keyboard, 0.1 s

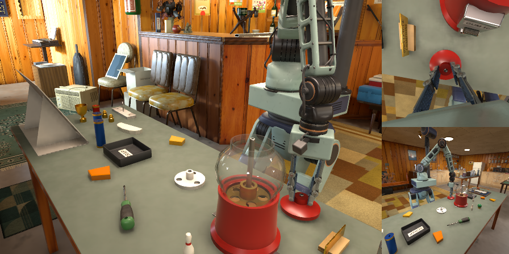R 292 435 638, -1 100 0, -91 -1 41, 32. Base. Camera 486, 0 36 93, 100 0 0

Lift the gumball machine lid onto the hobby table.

> f2 x32
